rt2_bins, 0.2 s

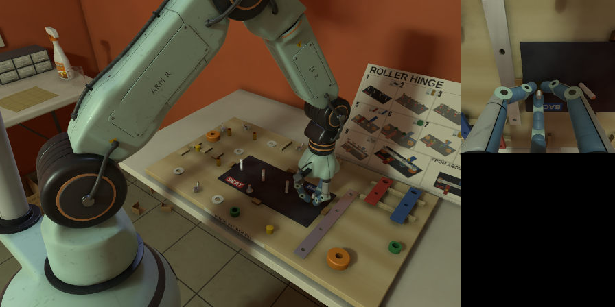R 436 -186 50, -3 -1 -100, 53 85 -2, 8, tips 0 -11 146, 11 7 146, -10 6 146. Base. Camera -188 -453 650, 62 54 -57, 64 -77 -4

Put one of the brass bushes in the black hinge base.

0 128 128 129 128 128 128 255 128 122 132 136 132 133 121 131 133 128 128 128
